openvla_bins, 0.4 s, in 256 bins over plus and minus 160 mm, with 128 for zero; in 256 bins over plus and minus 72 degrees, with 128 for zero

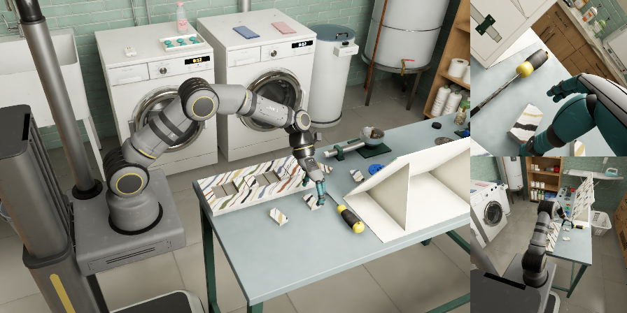R 230 107 1136, 0 80 60, 39 55 -73, 76, tips 12 -5 104, 18 84 106, 3 84 105. Base. Camera 823, -1 -79 -61

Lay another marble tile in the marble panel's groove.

128 134 132 128 128 128 223 128 132 128 128 125 128 128 123 128 128 128 128
